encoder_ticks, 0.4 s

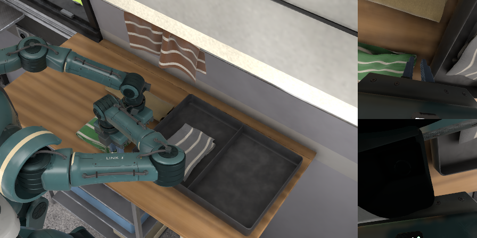R joints 84 51 -102 127 74 -80 79, 347 -182 30, 3 -3 -100, -1 -100 3, 22. L joints 87 -24 -107 46 103 -76 -112, 439 -186 30, -5 -3 -100, 0 -100 3, 18. Torso joints 381. Base. Camera -254 -878 1290, 50 38 -78, 60 -80 0
3000,2629,889,3493,2893,1134,2942,22,3036,1779,826,2571,3215,1188,773,18,381,0,0,2048

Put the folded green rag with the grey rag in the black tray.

3001,2636,888,3494,2893,1134,2937,22,3025,1779,845,2566,3191,1178,774,18,381,0,0,2048
